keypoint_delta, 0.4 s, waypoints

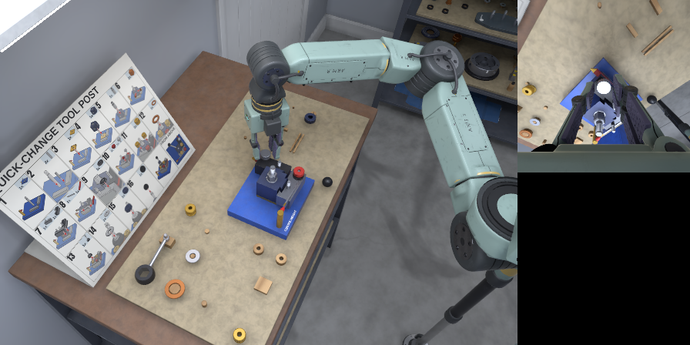R 26 794 655, 1 100 -1, 95 0 32, 30. Base. Camera 906, 1 80 60, 100 -1 0

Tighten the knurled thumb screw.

R500500498531500471469500533 B500500500
